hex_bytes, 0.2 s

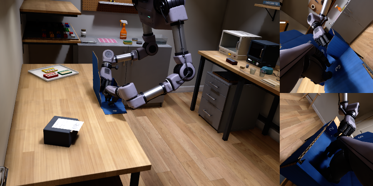R -162 646 1469, -29 94 -16, 36 -5 -93, 57, tips 15 10 124, 24 82 126, 5 82 125, -11 40 66, -27 38 59. L -108 635 1292, -42 88 22, 35 38 -86, 13, tips 15 -33 124, 22 -61 125, 5 -61 125, -11 -40 66, -27 -38 60. Base. Camera 1485, 4 40 92, 99 -11 0

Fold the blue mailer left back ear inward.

8008008008008008006B28008008008008008008008008008008008008008008006E39847B38648FD78DDDB800800800800800800800800800800800800800800800800800800
